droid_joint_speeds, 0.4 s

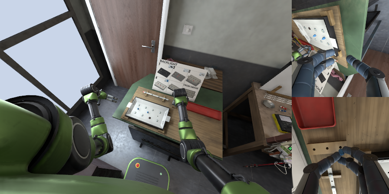R joints -17 23 73 -16 -60 -154, 656 -69 904, 0 1 -100, -100 8 0, 0, tips 0 -8 144, 12 13 147, -12 0 143. L joints 40 9 100 16 -88 -131, 504 411 965, 30 -63 -72, 32 77 -54, 26, tips 0 22 145, 12 -21 147, -12 -21 147. Torso joints 715. Base. Camera 104 23 1710, 55 17 -82, 29 -96 0

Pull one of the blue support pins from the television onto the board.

[0.00, 0.00, -0.01, 0.00, 0.01, 0.00, 1.00, 0.000, 0.000, 0.000, 0.000, 0.000, 0.000, 0.000, 0.000, 0.000, 0.00, 0.00, 0.00, 0.00, 0.00, 0.00, 0.79, 0.000, 0.000, 0.000, 0.000, 0.000, 0.000, 0.000, 0.000, 0.000, 0.000, 0.000, 0.000, 0.000]
